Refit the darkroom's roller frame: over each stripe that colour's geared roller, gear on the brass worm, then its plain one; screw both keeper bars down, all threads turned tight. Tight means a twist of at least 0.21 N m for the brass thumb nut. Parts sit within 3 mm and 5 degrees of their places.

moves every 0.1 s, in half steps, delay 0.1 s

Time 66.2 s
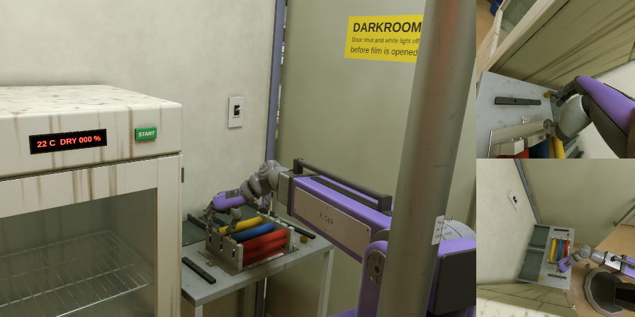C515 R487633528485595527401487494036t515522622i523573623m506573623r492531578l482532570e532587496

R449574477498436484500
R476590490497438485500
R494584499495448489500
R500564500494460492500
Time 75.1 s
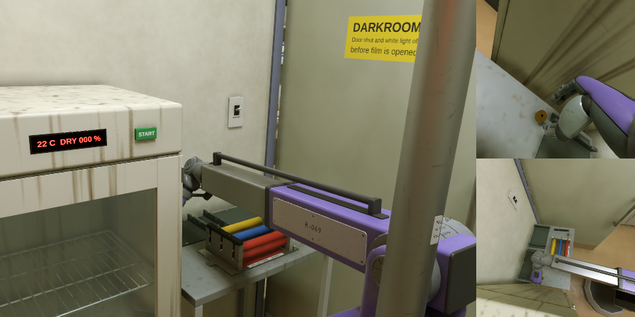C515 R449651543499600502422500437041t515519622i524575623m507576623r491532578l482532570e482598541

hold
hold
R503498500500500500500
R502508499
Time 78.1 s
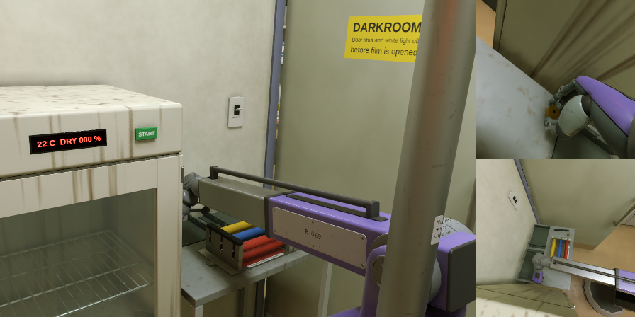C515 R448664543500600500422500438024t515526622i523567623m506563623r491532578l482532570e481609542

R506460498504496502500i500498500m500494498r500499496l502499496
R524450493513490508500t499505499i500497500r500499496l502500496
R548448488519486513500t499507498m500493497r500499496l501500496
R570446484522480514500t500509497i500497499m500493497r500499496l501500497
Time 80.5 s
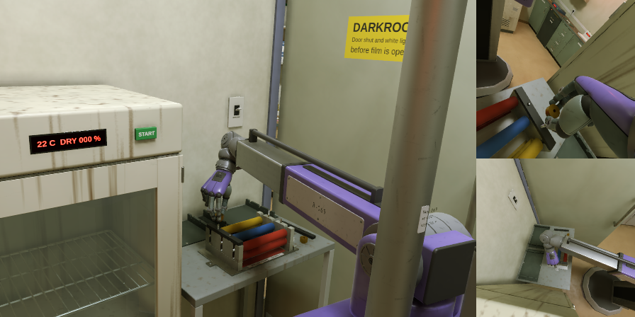C515 R488630545500600499455499410020t515528622i523564622m506563623r492529564l483531556e508580549

hold
hold
hold
hold
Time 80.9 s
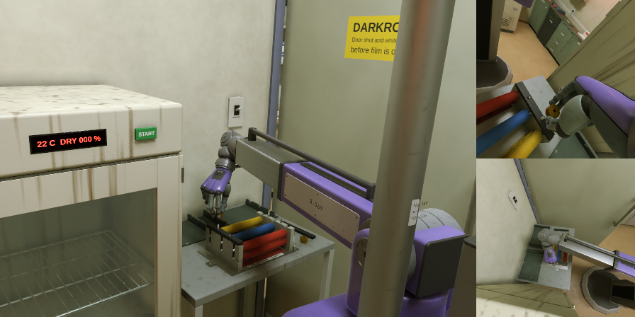C515 R488630547500600499456499410020t515528622i523564622m506563623r492529564l483531556e508580551

hold
hold
R504512499
R504524499501500502500
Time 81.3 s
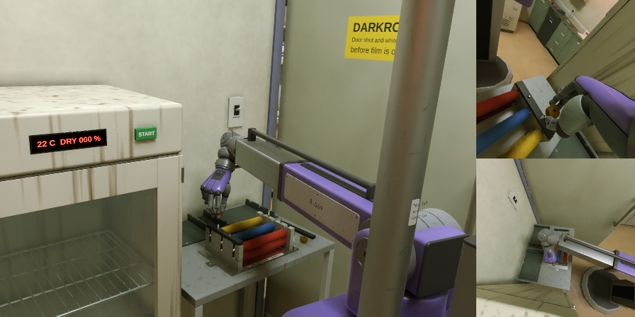C515 R488630548500600499455499410020t515528622i523564622m506563623r492529564l483531556e507580552

R503522500
hold
hold
hold
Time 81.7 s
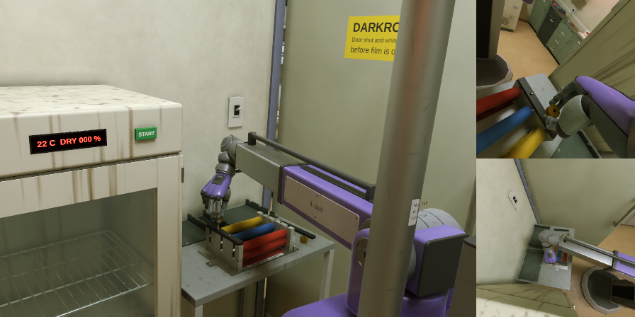C515 R488634548500600499455499410020t515528622i523564622m506563623r492529564l483531556e508584552

R503498498
R503504498
R503508498
R502510499502500499500
R502510499
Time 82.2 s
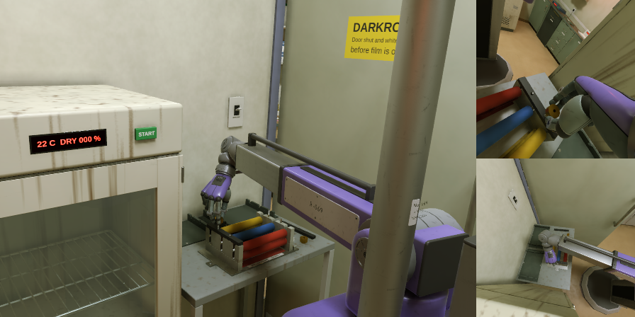C515 R488635548500600499456499410020t515528622i523564622m506563623r492529564l483531556e508585552

R502510499
R503510498
R503508498
hold
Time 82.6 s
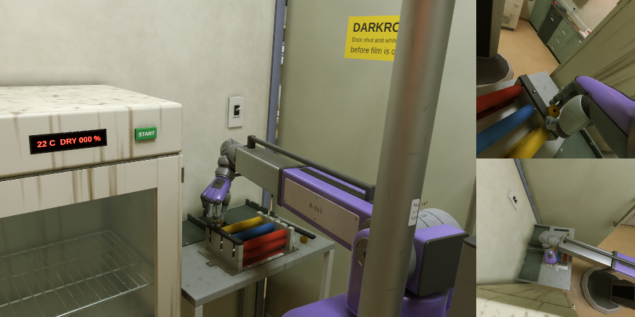C515 R488638548500600500456500410020t515528622i523564622m506563623r492529564l483531556e508586551

hold
hold
R502498499500522500500
R502498499500548500500
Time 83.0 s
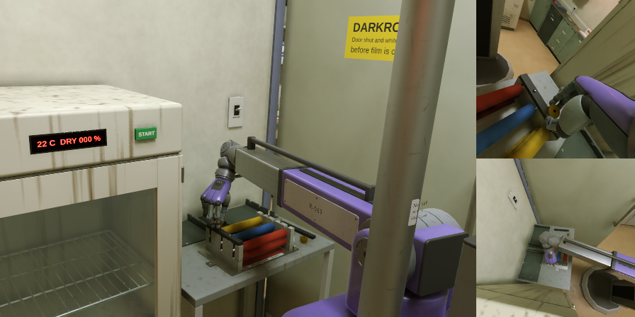C515 R488638548500600500456500410020t514528622i523564622m506563623r492529564l483531556e508587551

R502498499500582500500
R502498499500606500500
R502498499501620502500
R502498499503624500500
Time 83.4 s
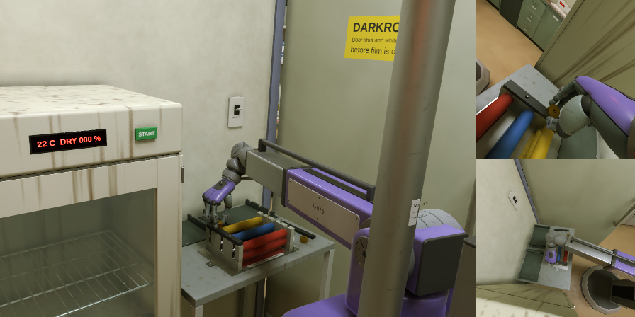C515 R488638548501600499419501441020t514528622i523564622m506563623r492529564l483531556e517587544

R502498499503624500500
R502498499503624500500
R502498499503624500500
R502498499503622500500
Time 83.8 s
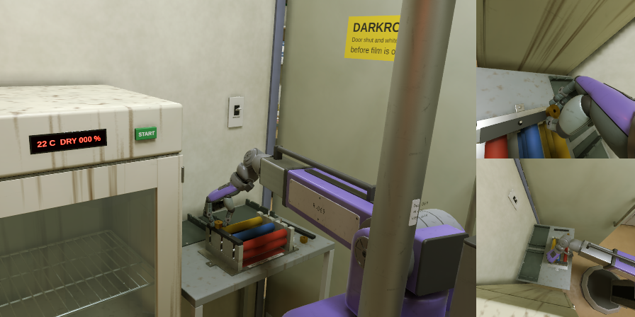C515 R488638548501600499402501521020t514528622i523564622m506563623r492529564l483531556e525587523

R503498500503622500500
R502498499503624500500
R502498499502622499500
R503498500503624498500
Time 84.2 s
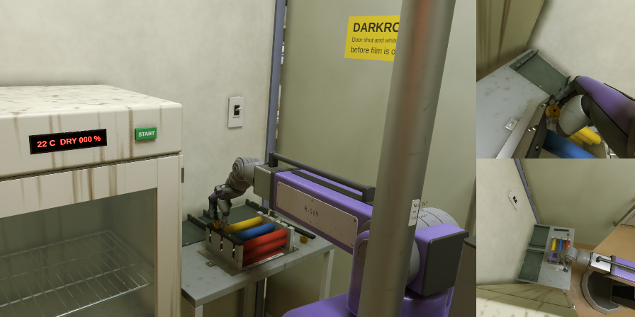C515 R488638548500600498450501586020t514529622i523564622m506563623r492529564l483531556e518587505

R503498500503626498500
R503498500503624498500
R503498500500622497500
R503498500500626497500
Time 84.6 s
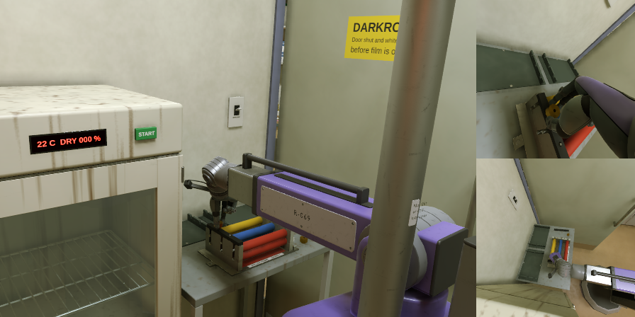C515 R488638549499600500530501595019t514529622i523564622m506563623r492529564l483531556e499587501

R503498500500624497500
R503498500499624498500
R503498500499624498500
R504496499499616498500
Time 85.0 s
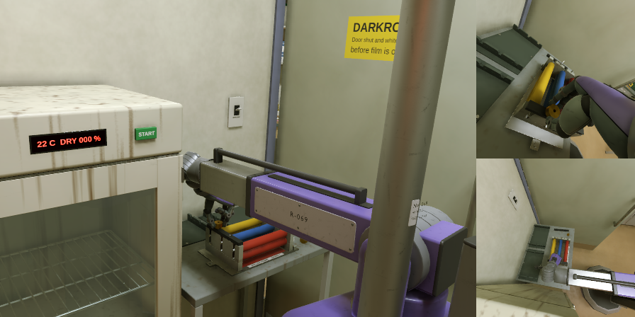C515 R488638549499600501591500541020t514529622i523564622m506563623r492529564l483531556e482587514

R503496500499578498500t503513496i499495499
R503496500497534500500
hold
hold
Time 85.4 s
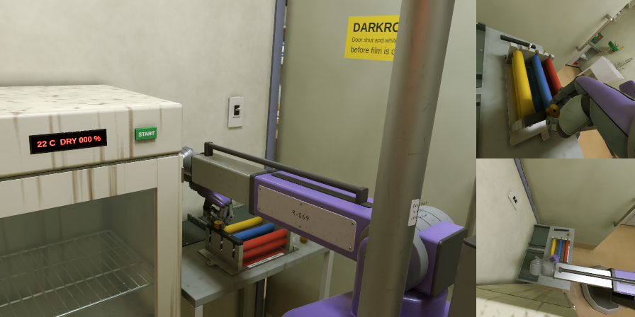C515 R489638548500600501599500488020t514528622i523564622m506563623r492529564l483531556e476587528

R502498499500498500500t502510497i499496499m500493497
Rt501503499i500499500m500497499r500500499
R502498499500494500500t500499500i500501500m500501500r500500501
R502498499500490500500r499500500
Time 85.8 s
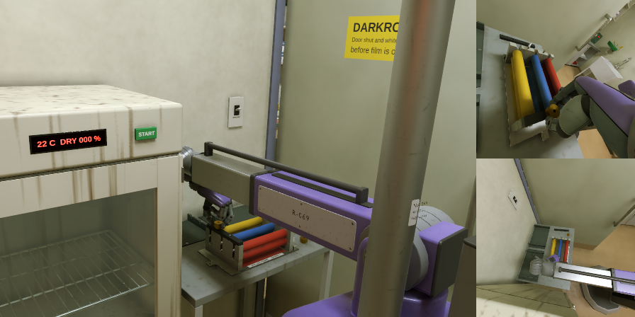C515 R489638548500600500599500488020t514528622i523564623m506563623r492529564l483531556e476587528

R502498499500472500500t500499500i500501500m500501500r500500499
R502498499500452500500t500499500i500501500m500501500r500500499
R502498499500424500500t500497500i500503500m500503500
R503498500500402500500t500496500i500504500m500504500
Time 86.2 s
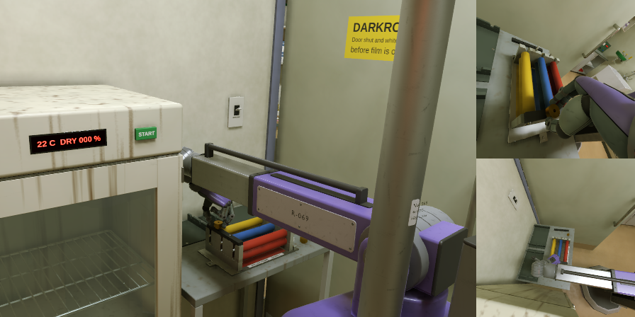C515 R488638548500600500600500506024t514526622i523566623m506565623r492529565l483531556e477587524

R502498499500390500500t500497500i500503500m500504499
R502498499501386502500m500504500r500500503l500500506
R500498497501386502500t501500500i500501500r500499506l499500505
R502496499501386502500m501501500r499502509l499501509
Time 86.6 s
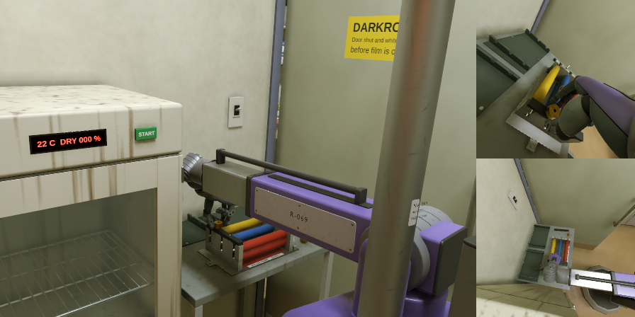C515 R488639549501600499572500569031t514523622i523570623m506570623r492529566l483530557e487587508

R502496499501386502500t501501500l500501505
R503498498501388502500i500501500r499503506l500502507
R503498498500386503500r500501503l500501502
R503498498500388503500r500501503l500501502
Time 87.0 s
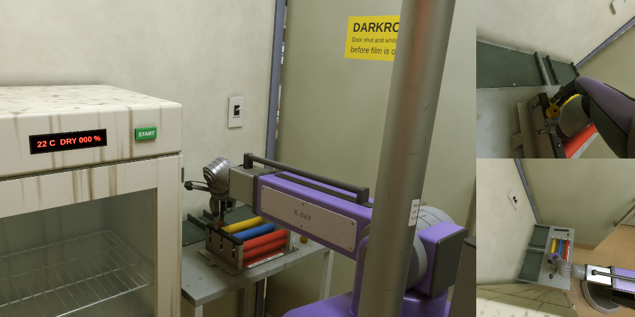C515 R488639548502600499503501600032t515524622i523570623m506571623r491530575l482531566e505587500

R503496500501388504500l500501502
R503496500501386504500l500500504
R503496500500386503500l500500503
R502496499498386504500
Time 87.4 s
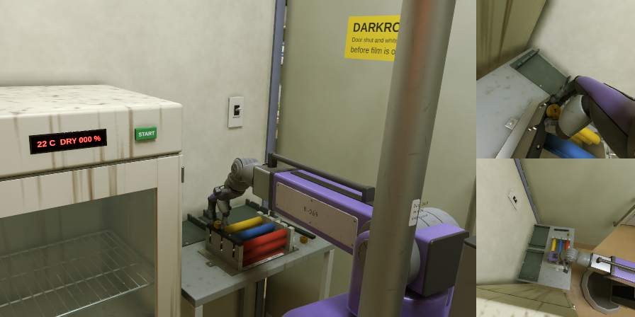C515 R488639548502600500433501574032t515524622i523571623m507571623r491531578l482532569e520587507

R502496499498386504500
R502496499498386504500
R503498500497384502500
R503498500496386501500
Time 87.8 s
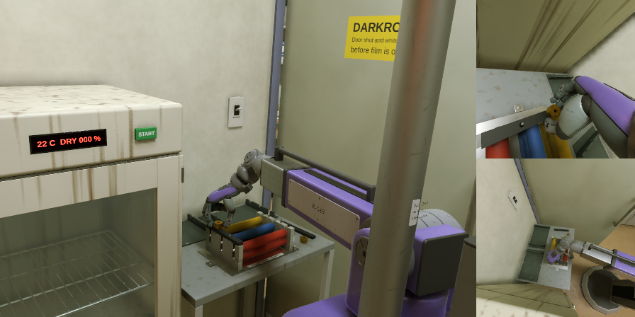C515 R488638548501600501400501507032t515524622i523571623m507571623r491532578l482532570e525587526

R503496500497386500500
R502496499497386500500
R502496499497386500500
R503498500497394500500
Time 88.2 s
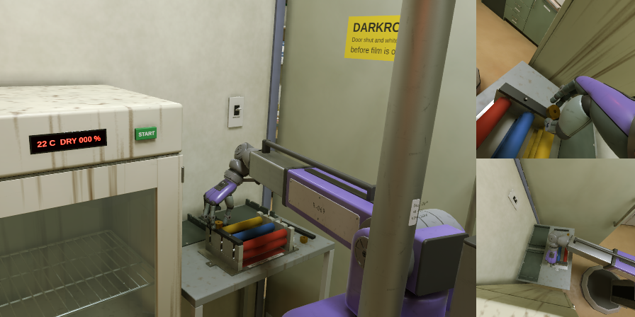C515 R488638548500600502424501435032t515524622i523571623m507571623r491532578l482532570e516587545

R503496500497430500500
hold
R503496498
R503498498499500498500
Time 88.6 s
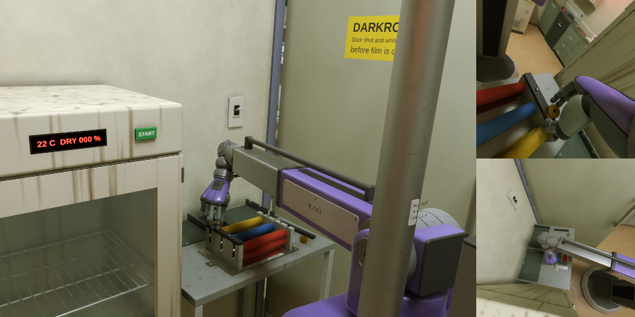C515 R488638548500600501465500406032t515524622i523571623m507571623r491532578l482532570e505587552

hold
Rt500504500i500498500m500497500
Rt500505500i500497500m500495500
Rt500505500m500495500
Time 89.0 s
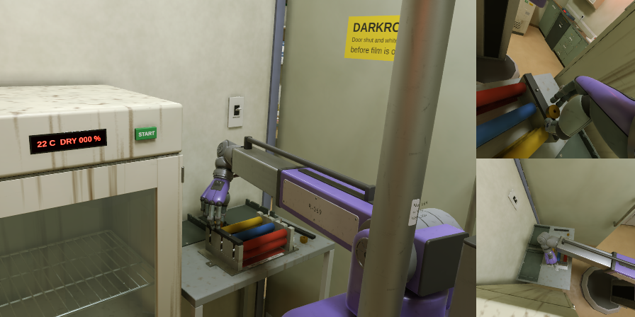C515 R488638548500600500465500406029t515525622i523570623m507569623r491532578l482532570e505587552

Rt500499500i500497500
R502498499500502500500t500499500i500497500m500498500
Ri500497500
R502498499500516500500t501515496i500496499m499494498r500499498l500500499
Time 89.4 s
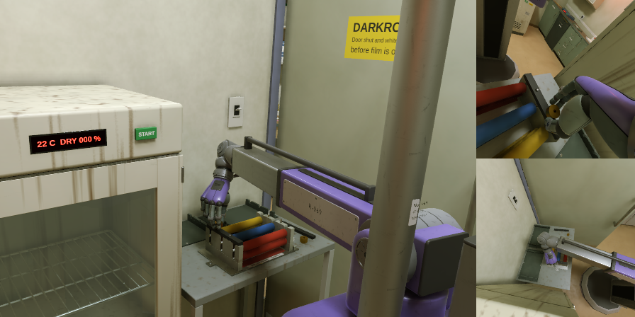C515 R488638548500600500465500406026t515525622i523567623m507565623r491532578l482532570e505587552

R500498497500542500500t503528490i499490497m499488495r500499496l501499497
R502498496500570500500t504533485i498487496m499484493l502499496
R500496497501594502500t504529487i498490497m499485493r500499496l502499496
R500496497501606502500t503527489m499486494r500499496l502499496
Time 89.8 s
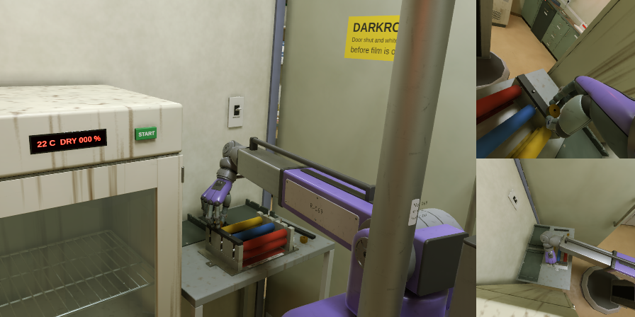C515 R488639548501600500442501418019t515529622i523563622m506564622r492531576l483531567e511587550

R500496497501614502500t503525490i499491498r500499496l501499496
R499496498501614502500t502522491i499493498m500488495r500499496l501499496
R499496498501614502500t502519493i500494499m501491497r500499496l501500497
R499496498501614502500t501516495i500496499m501492497r500499496l500500497
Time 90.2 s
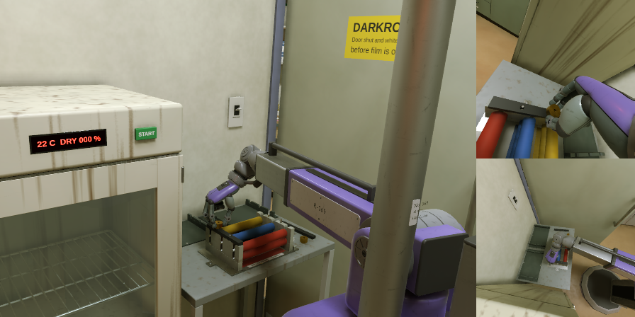C515 R488639548501600499401501488019t515529622i523563622m505564622r492529571l484530561e525587529

R500498500503614500500t501514495i500497499m501493497r500499496
R500498500503612500500t501512497i499498500m500494498r500499496l500500498
R500496500503614500500t501510497i499499500m500494498r500500496l500501499
R500496500503614500500t502513496i499497499m499491497l500501499
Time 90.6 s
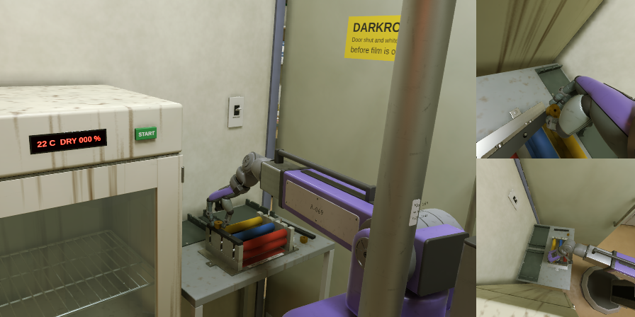C515 R488639548501600499415501552020t514529622i523564622m507565623r492528568l483530559e524587514

R500498500502614499500t502512496m499492497r500500497l500501499
R501498502502614499500t501510497i500497499r500500497
R501496502503612498500t501512496i500496499m500491496
R503496500503614498500t502516495i499494499m500490496
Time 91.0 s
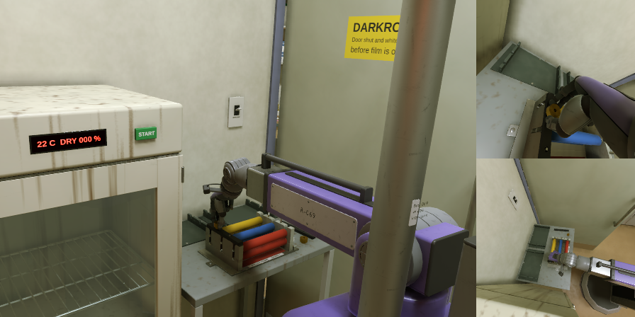C515 R488639548500600498475502597020t515529622i523564622m506565623r492528565l483531557e512587502

R503496500503614498500t502517494m500489496
R504496502502614499500t502518494
R504496502500614497500t501517494
R504496499499614498500t501516495m499490496
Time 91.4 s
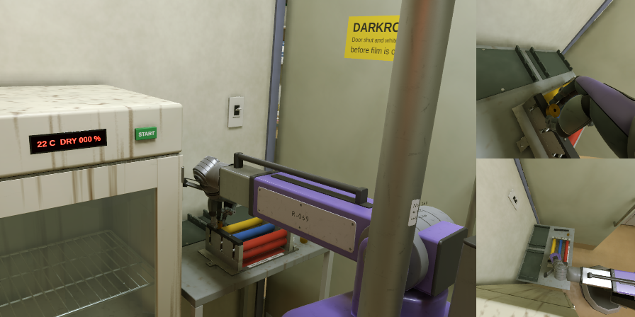C515 R488639548499600500550501587019t515530622i523564622m507564623r492528564l483531556e494587503

R504496499499614498500t501515495i500496499m499491496
R504496499499614498500t501513496m499491497
R506496498499614498500i500497499m500492497
R506496498499590498500t501512496
